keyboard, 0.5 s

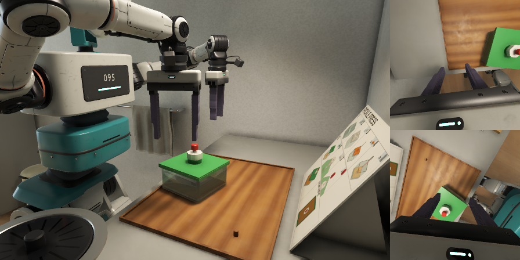R -51 185 638, 1 100 0, -98 0 17, 90. L 83 196 947, 0 100 0, -41 0 -91, 64. Base. Camera 390, 0 26 97, 100 0 0

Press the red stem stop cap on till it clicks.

R> a25 r11 s46 z38
